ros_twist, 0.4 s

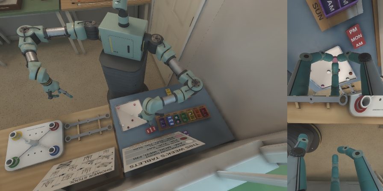R 443 -366 99, 0 0 -100, 1 -100 0, 62, tips 0 -85 146, 13 8 147, -14 8 147. L 454 274 53, 0 -1 -100, 81 58 0, 12, tips 0 14 131, 12 -7 131, -12 -7 131. Base. Camera 759 252 959, -47 -4 -88, -22 97 7

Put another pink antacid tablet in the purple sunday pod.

right_twist: {linear: {x: 0.000, y: 0.001, z: 0.000}, angular: {x: 0.00, y: 0.00, z: 0.00}}
right_gripper: {position: 0.061}
right_thumb: {thumb_x: 0.000, thumb_y: 0.000, thumb_z: 0.000}
right_index: {index_x: 0.000, index_y: 0.000, index_z: 0.000}
right_middle: {middle_x: 0.000, middle_y: 0.000, middle_z: 0.000}
left_twist: {linear: {x: 0.014, y: 0.223, z: -0.005}, angular: {x: 0.00, y: 0.01, z: 0.21}}
left_gripper: {position: 0.000}
left_thumb: {thumb_x: 0.000, thumb_y: 0.000, thumb_z: 0.000}
left_index: {index_x: 0.000, index_y: 0.000, index_z: 0.000}
left_middle: {middle_x: 0.000, middle_y: 0.000, middle_z: 0.000}
cmd_vel: {linear: {x: 0.000, y: 0.000}, angular: {z: 0.000}}
